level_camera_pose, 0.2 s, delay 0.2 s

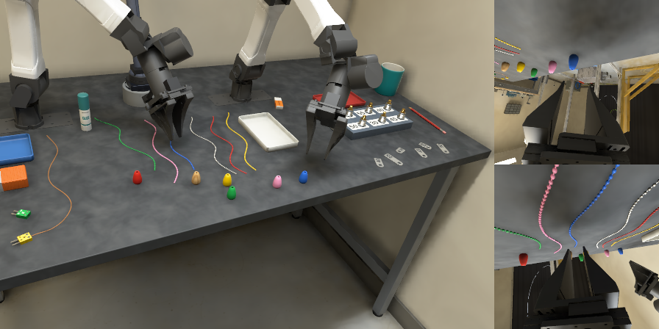R -111 539 873, 49 73 -47, 72 -4 69, 22. L 226 508 811, -27 71 -65, 93 1 -37, 40. Camera 582, 7 57 82, 99 -12 0
R472635468549573453572496569022 L557627453473571435593501463040

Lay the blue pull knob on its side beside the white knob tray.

L555627451472570435591498459040
